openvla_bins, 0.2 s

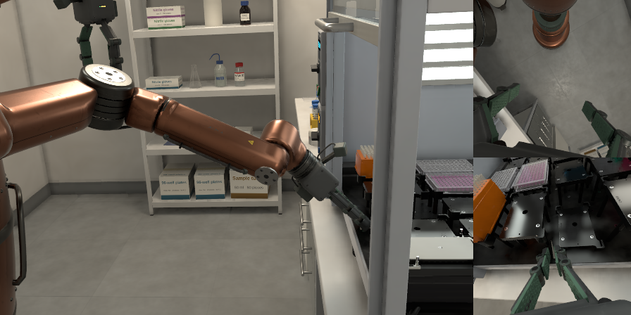R 276 138 1064, 72 63 29, 12 30 -95, 13. L -315 -195 1128, 5 95 31, -64 -21 74, 138. Camera 498, -5 -95 -31

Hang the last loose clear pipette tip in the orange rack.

128 128 128 129 128 129 13 128 128 128 128 128 128 255
